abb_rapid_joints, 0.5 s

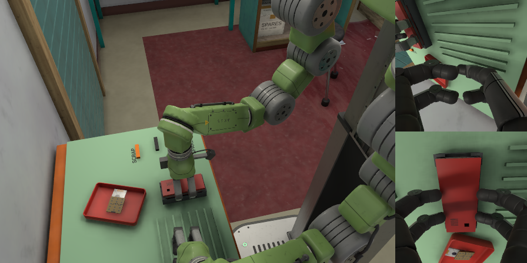R joints -22 -26 57 81 121 146 51, 397 -68 869, 1 0 -100, -4 100 0, 43, tips 19 -32 130, 18 27 129, -18 27 130, -18 -31 130. L joints 18 -23 41 96 96 -140 -43, 429 141 911, 20 -61 -77, 16 79 -59, 0, tips 0 0 147, 18 -11 108, -18 -11 109, -18 11 109. Torso joints 726. Base. Camera 434 463 1664, -11 -67 -73, -98 18 -2
T_ROB_R: MoveAbsJ [-22.3,-26.0,57.3,81.3,120.9,146.3,51.2], vmax, fine, tool0;
T_ROB_R: g_MoveTo 43.2;
T_ROB_R: Set_thumb [18.7,-31.7,130.1];
T_ROB_R: Set_index [18.4,27.5,129.4];
T_ROB_R: Set_middle [-18.4,27.4,129.8];
T_ROB_R: Set_ring [-18.4,-30.7,129.7];
T_ROB_L: MoveAbsJ [17.7,-22.6,41.1,96.2,96.2,-139.6,-43.1], vmax, fine, tool0;
T_ROB_L: g_MoveTo 0.0;
T_ROB_L: Set_thumb [0.0,0.1,147.0];
T_ROB_L: Set_index [18.4,-11.2,108.0];
T_ROB_L: Set_middle [-18.4,-11.3,108.6];
T_ROB_L: Set_ring [-18.4,11.2,108.5];
Set_torso [726.4];
Set_base [0.0,0.0,0.0];

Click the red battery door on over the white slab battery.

T_ROB_R: MoveAbsJ [-22.3,-24.6,53.8,81.7,123.1,143.5,53.4], vmax, fine, tool0;
T_ROB_R: g_MoveTo 28.6;
T_ROB_R: Set_thumb [18.7,-28.1,129.7];
T_ROB_R: Set_index [18.4,22.5,128.4];
T_ROB_R: Set_middle [-18.4,22.5,128.4];
T_ROB_R: Set_ring [-18.4,-25.9,128.8];
T_ROB_L: MoveAbsJ [17.6,-22.3,41.2,95.9,96.3,-139.7,-42.8], vmax, fine, tool0;
T_ROB_L: g_MoveTo 0.5;
T_ROB_L: Set_thumb [0.6,0.5,146.6];
T_ROB_L: Set_index [18.4,-11.1,107.9];
T_ROB_L: Set_middle [-18.4,-11.4,108.5];
T_ROB_L: Set_ring [-18.4,11.3,108.5];
Set_torso [725.4];
Set_base [0.2,-0.2,0.0];
